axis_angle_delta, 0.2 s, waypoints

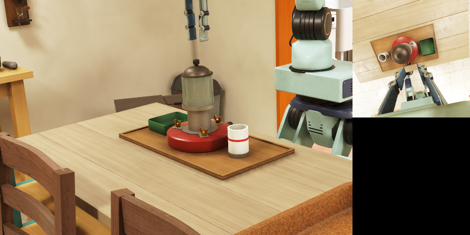R 485 -34 315, -1 0 -100, 0 -100 0, 40. Base. Camera 1494 1187 547, -57 -77 -29, -79 61 -7

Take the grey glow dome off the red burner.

position: 2.6 3.0 0.0; rotation: 0.40 -0.90 0.14 0.5
base: 0.0 0.0 0.0
